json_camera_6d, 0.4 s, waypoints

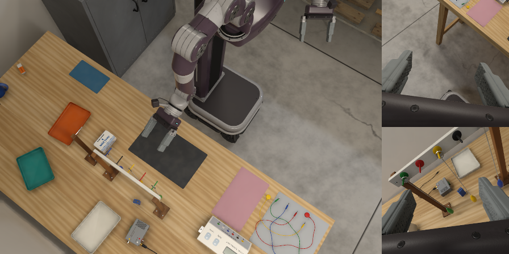R -141 52 1308, -54 83 12, -64 -50 58, 94. L 485 -346 1357, -1 93 38, -100 -2 2, 94. Base. Camera 1554, -1 -34 -94
{"right": {"position": [-0.141, 0.052, 1.308], "rotation": [-0.544, -0.241, -0.804, -0.641, -0.499, 0.584], "gripper": 0.094}, "left": {"position": [0.485, -0.346, 1.357], "rotation": [-0.023, 0.377, -0.926, -1.000, -0.015, 0.018], "gripper": 0.094}, "base": [0.000, 0.000, 0.000]}

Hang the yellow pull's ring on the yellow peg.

{"done": true}
